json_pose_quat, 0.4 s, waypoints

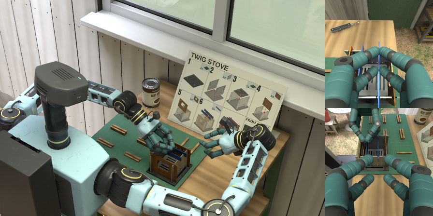R 424 -310 202, 0 82 -58, 100 0 0, 15, tips 19 -15 131, 19 16 131, -19 16 131, -19 -16 131. L 385 -178 138, 0 -84 -55, -100 0 0, 0, tips 19 7 131, 19 -6 131, -19 -7 131, -19 8 131. Base. Camera -690 -845 1415, 64 41 -65, 56 -83 2
{"right": {"position": [0.424, -0.310, 0.202], "rotation": [0.325, -0.628, -0.627, -0.326], "gripper": 0.015, "thumb": [0.019, -0.015, 0.131], "index": [0.019, 0.016, 0.131], "middle": [-0.019, 0.016, 0.131], "ring": [-0.019, -0.016, 0.131]}, "left": {"position": [0.385, -0.178, 0.138], "rotation": [0.338, 0.622, -0.621, 0.336], "gripper": 0.000, "thumb": [0.019, 0.007, 0.131], "index": [0.019, -0.006, 0.131], "middle": [-0.019, -0.007, 0.131], "ring": [-0.019, 0.008, 0.131]}, "base": [0.000, 0.000, 0.000]}

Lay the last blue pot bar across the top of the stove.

{"right": {"rotation": [0.325, -0.628, -0.628, -0.327], "gripper": 0.014, "thumb": [0.019, -0.016, 0.132], "index": [0.019, 0.015, 0.131]}, "left": {"position": [0.386, -0.178, 0.125], "rotation": [0.343, 0.620, -0.619, 0.339], "thumb": [0.019, 0.006, 0.130], "index": [0.019, -0.003, 0.129], "middle": [-0.019, -0.004, 0.129], "ring": [-0.019, 0.003, 0.129]}}
